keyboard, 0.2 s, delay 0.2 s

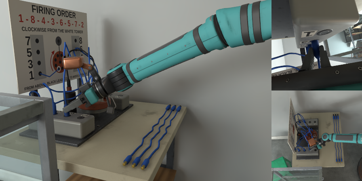R -244 243 772, -87 49 -6, 7 0 -100, 15. Camera 1142, 0 22 97, 100 0 0

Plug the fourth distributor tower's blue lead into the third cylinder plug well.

> z15
